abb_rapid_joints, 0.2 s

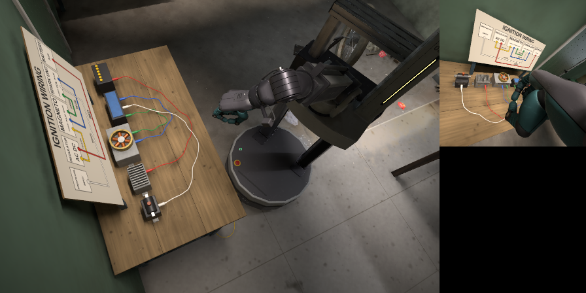R joints 11 123 33 -26 -94 45, 543 -183 1282, 8 4 -100, 45 -89 0, 0, tips 17 39 103, 21 54 100, 7 32 70, -8 29 63, -17 31 56. Torso joints 698. Base. Camera 933 1 2019, -38 -18 -91, -66 74 14
MoveAbsJ [11.3,122.8,33.4,-26.1,-94.0,44.5], vmax, fine, tool0;
g_MoveTo 0.0;
Set_thumb [17.1,39.4,102.7];
Set_index [21.2,54.0,100.5];
Set_middle [7.2,32.0,69.7];
Set_ring [-7.7,28.6,63.2];
Set_little [-16.9,30.6,55.5];
Set_torso [698.3];
Set_base [0.0,0.0,0.0];

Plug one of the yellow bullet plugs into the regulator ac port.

MoveAbsJ [11.4,122.7,33.5,-25.9,-93.9,44.5], vmax, fine, tool0;
Set_thumb [18.6,47.5,98.1];
Set_index [22.2,47.4,96.5];
Set_middle [7.2,32.9,75.8];
Set_ring [-8.7,29.7,67.1];
Set_little [-16.1,30.6,62.2];
Set_base [-6.3,-30.1,0.0];
